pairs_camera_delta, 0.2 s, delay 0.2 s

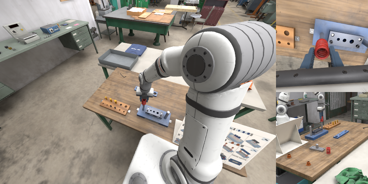R 45 61 690, 0 63 78, 99 10 -8, 35. Base. Camera 766, 0 -62 -78

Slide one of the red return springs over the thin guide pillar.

position x=+1 y=+11 z=+13 rotation rx=-0.5 ry=+0.0 rz=+0.0 grip=-10 | base forward=+0 left=+0 turn_left=+0.0
